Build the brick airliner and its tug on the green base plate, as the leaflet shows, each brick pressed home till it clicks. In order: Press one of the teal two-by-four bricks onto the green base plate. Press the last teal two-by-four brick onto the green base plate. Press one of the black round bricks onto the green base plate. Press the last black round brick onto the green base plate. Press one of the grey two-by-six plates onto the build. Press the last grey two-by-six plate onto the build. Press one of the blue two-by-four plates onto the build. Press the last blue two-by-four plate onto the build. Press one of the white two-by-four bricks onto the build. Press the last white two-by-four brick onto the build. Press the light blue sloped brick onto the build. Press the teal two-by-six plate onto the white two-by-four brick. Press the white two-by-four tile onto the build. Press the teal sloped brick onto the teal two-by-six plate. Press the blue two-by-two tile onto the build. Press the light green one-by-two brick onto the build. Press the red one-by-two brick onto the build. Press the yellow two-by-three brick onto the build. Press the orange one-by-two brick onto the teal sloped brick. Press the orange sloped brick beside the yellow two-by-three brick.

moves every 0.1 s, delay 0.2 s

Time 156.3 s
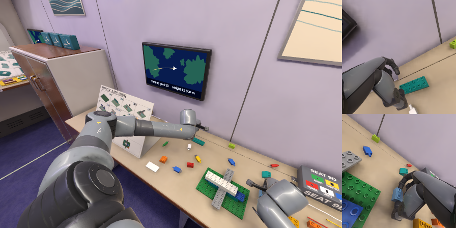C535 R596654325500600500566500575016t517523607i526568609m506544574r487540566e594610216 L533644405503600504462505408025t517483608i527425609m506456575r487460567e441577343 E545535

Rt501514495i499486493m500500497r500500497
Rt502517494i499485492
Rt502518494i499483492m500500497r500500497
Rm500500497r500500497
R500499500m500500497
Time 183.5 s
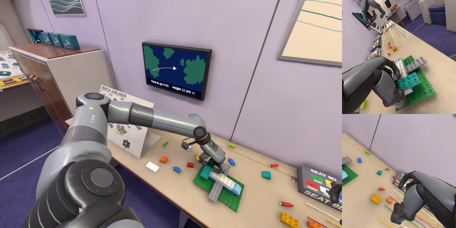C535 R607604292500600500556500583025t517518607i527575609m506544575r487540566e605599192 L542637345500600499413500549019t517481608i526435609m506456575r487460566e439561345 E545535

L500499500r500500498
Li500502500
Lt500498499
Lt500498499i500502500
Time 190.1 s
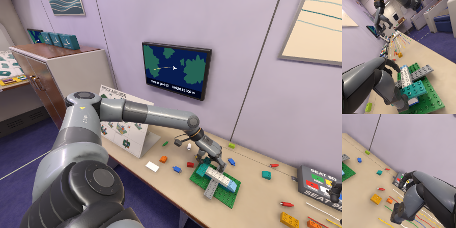C535 R607604292500600500556500583025t517518607i527575609m506544575r487540566e605599192 L541633346515598491414518548050t517497621i528406624m506456575r487460567e434559342 E545535

hold
hold
L497500502501500503500t500496501i499509501
L494500504503500506500t500490501i499515501
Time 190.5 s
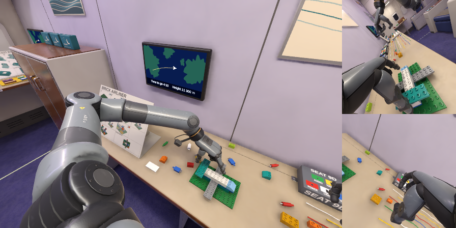C535 R607604292500600500556500583025t517518607i527575609m506544575r487540566e605599192 L541633346515598491414518548070t517512622i529396624m506456575r487460567e434559342 E545535

L493501505504500507500t500489501i499515501
L493501505504500507500t500487500i499513500
L493501505504500506500t500487500i499512500
L494501505504500506500t500486500i500505500
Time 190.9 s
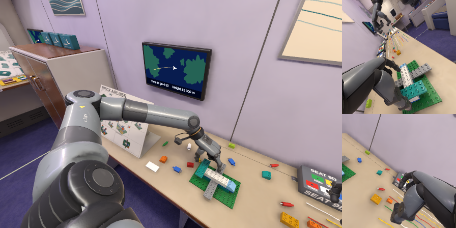C535 R607604292500600500556500583025t517518607i527575609m506544575r487540566e605599192 L539633347508600495413510548055t517504623i528408625m506456575r487460567e434558343 E545535

L496501503t500493500i500505500
Lt500495500
Li500504500
Lt500491500i499510499m500500497r500500498
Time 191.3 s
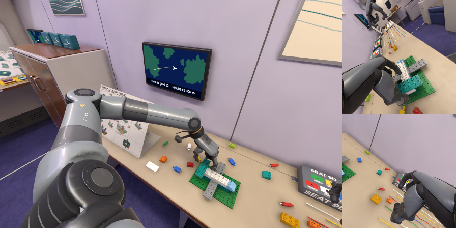C535 R607604292500600500556500583025t517518607i527575609m506544575r487540566e605599192 L536633349500600499413501549036t517489623i527418625m506456575r487460567e435557343 E545535

Lt500498500i500504500m500500501r500500501
Lt500497500i500503500m500500501r500500501
Lt500499500i500501500r500500501
Lt500489499i499511498m500500498r500500498
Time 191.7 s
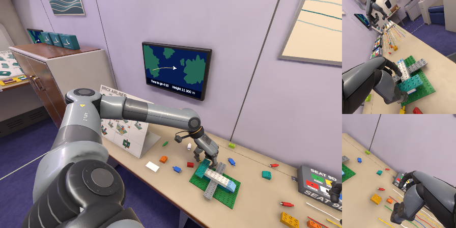C535 R607604292500600500556500583025t517518607i527575609m506544575r487540566e605599192 L536633350500600499413501549026t517484623i526426624m506456573r487460566e435557343 E545535

Lt500499500i500500501m500500499r500500499
Lt500497500i500502500
Lt500489498i499510498m500500499r500500499
Lt500496500i500505500m500500501r500500501
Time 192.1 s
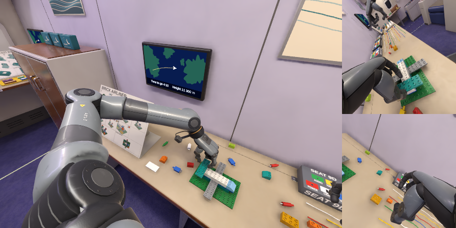C535 R607604292500600500556500583025t517518607i527575609m506544575r487540566e605599192 L536633350500600499413501549018t517478623i525432624m506456574r487460566e435557343 E545535

Lt500493501i499507501
Lt500495501i500500501
Lt500498500i500504500
Lt500496500
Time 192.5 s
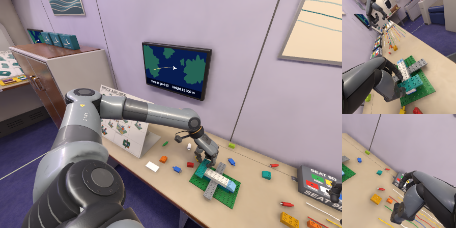C535 R607604292500600500556500583025t517518607i527575609m506544575r487540566e605599192 L536633350500600499413501549011t517474623i525436625m506456574r487460566e435557343 E545535

Lt500492498i499509498m500500499r500500499
Lt500499500i500501500m500500501r500499500
Lt500497499i500503499m500499500r500500499
Lt501491498i499508497m500500498r500500498
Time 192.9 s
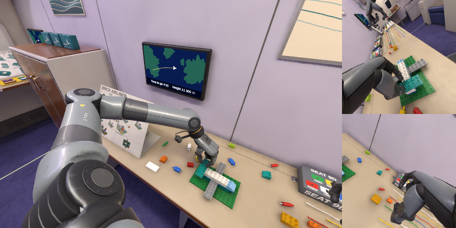C535 R607604292500600500556500583025t517518607i527575609m506544575r487540566e605599192 L536633350500600499413501549003t517468623i525441624m506456575r487460567e435557343 E545535

Lt500501500i500499500m500500499r500501500
Lt500497499i500503499m500501498r500500499
Lt499506502i500493503m500500501r500500502
hold
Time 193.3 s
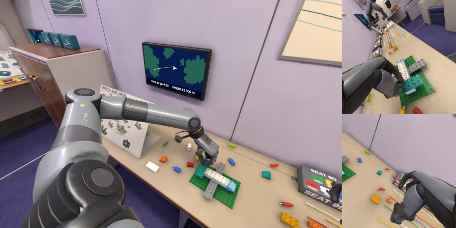C535 R607604292500600500556500583025t517518607i527575609m506544575r487540566e605599192 L536633350500600499413501549000t518462622i524447622m506456573r487460565e435557343 E545535

Lm500500502
L499498499i500498500
L499497500
L500504501
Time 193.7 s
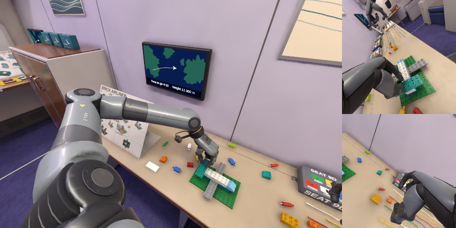C535 R607604292500600500556500583025t517518607i527575609m506544575r487540566e605599192 L536633350500600499413501549002t516467624i525441625m506456574r487460567e435557343 E545535

L500511503
L500512502
L500508501
L500505500
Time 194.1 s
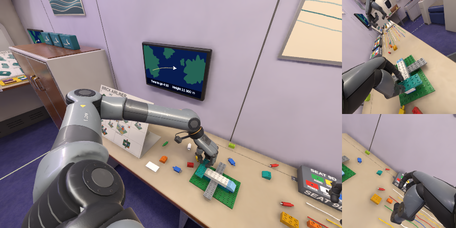C535 R607604292500600500556500583025t517518607i527575609m506544575r487540566e605599192 L536635350500600499413501549003t516468624i525440625m506456575r487460567e435558343 E545535

L500504499
L500506500
L500507500t501499500
L499507499
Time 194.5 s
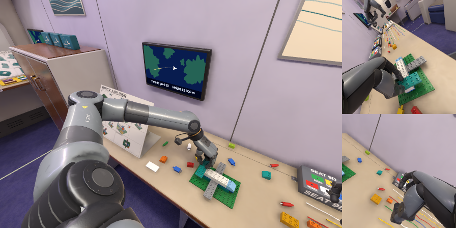C535 R607604292500600500556500583025t517518607i527575609m506544575r487540566e605599192 L536637350501600500413501549003t516468624i525440625m506456575r487460567e436559343 E545535

L499509499i500499501
hold
hold
Lt502497499
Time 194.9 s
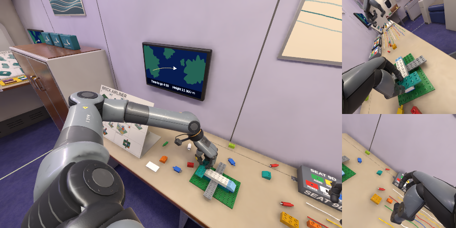C535 R607604292500600500556500583025t517518607i527575609m506544575r487540566e605599192 L537638350501600500413501549004t516469624i525441624m506456575r487460567e436559344 E545535

Li500498501
L498508500t502499499i501495501
L498505500t502501499i501493501
L499502500i501492501
L499501499i501492501
L500500499t501501500
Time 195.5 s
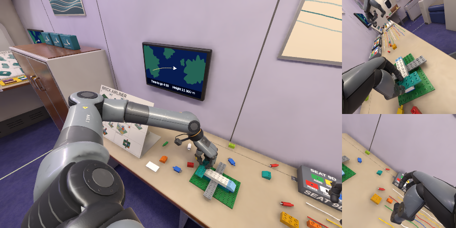C535 R607604292500600500556500583025t517518607i527575609m506544575r487540566e605599192 L536638350501600500413501549004t517469623i525440625m506456575r487460567e436559343 E545535

L500498500t499501501i500499500
L500496500t499501501i500503499
L500491500e500492501
L500485500
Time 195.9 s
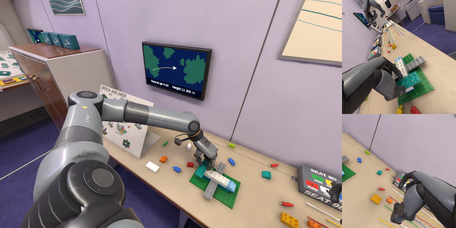C535 R607604292500600500556500583025t517518607i527575609m506544575r487540566e605599192 L536638350500600499413501549009t518471623i525432626m506456575r487460567e435559343 E545535

L500483500i500501500
L500485499
L499491500
L500497500
